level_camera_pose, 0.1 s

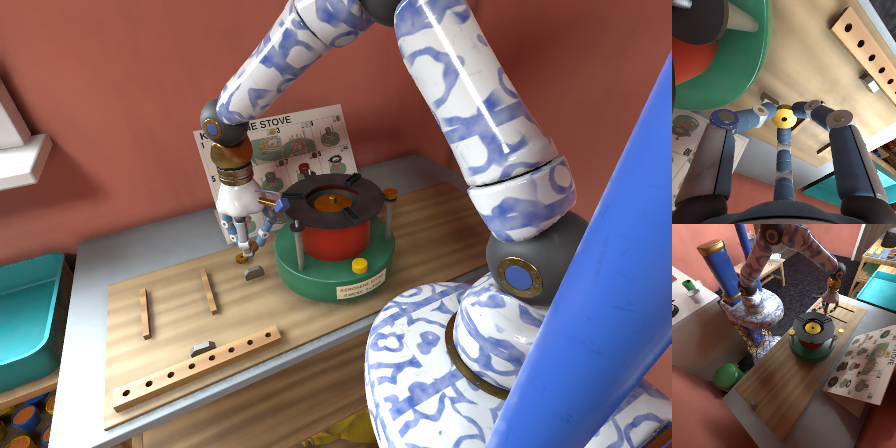R -184 442 556, -1 100 1, -83 0 -56, 22, tips 0 -18 146, 16 9 146, -17 10 146. Base. Camera 1366, -2 58 81, 100 3 0
R454610389499600501417500444022t500500500i500500500m500500500 B500500500

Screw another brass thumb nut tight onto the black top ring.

R458603388500600500449500414007t500509496i487493493m514492493
